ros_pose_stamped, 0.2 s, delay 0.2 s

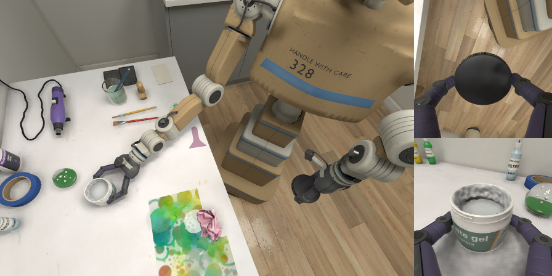R 648 -489 29, 91 -31 -26, -32 -95 0, 71, tips 0 -47 146, 0 41 146. L 374 100 164, 0 0 -100, -94 34 0, 76, tips 0 47 146, 0 -45 146. Camera 643 -161 718, -44 -13 -89, -43 90 9
right_pose: {position: {x: 0.6484, y: -0.4886, z: 0.0295}, orientation: {x: 0.783, y: -0.128, z: 0.600, w: 0.099}}
right_gripper: {position: 0.0713}
right_thumb: {thumb_x: 0.0000, thumb_y: -0.0466, thumb_z: 0.1459}
right_index: {index_x: 0.0000, index_y: 0.0413, index_z: 0.1463}
left_pose: {position: {x: 0.3741, y: 0.0996, z: 0.1640}, orientation: {x: 0.575, y: -0.818, z: 0.002, w: 0.002}}
left_gripper: {position: 0.0757}
left_thumb: {thumb_x: 0.0000, thumb_y: 0.0470, thumb_z: 0.1459}
left_index: {index_x: 0.0000, index_y: -0.0453, index_z: 0.1464}

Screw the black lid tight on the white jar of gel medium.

right_pose: {position: {x: 0.6359, y: -0.4629, z: 0.0587}, orientation: {x: 0.786, y: -0.115, z: 0.600, w: 0.089}}
right_gripper: {position: 0.0563}
right_thumb: {thumb_x: 0.0000, thumb_y: -0.0109, thumb_z: 0.1381}
right_index: {index_x: 0.0000, index_y: -0.0079, index_z: 0.1293}
left_pose: {position: {x: 0.3741, y: 0.0994, z: 0.1641}, orientation: {x: 0.575, y: -0.818, z: 0.001, w: 0.002}}
left_gripper: {position: 0.0608}
left_thumb: {thumb_x: 0.0000, thumb_y: 0.0138, thumb_z: 0.1392}
left_index: {index_x: 0.0000, index_y: 0.0039, index_z: 0.1315}
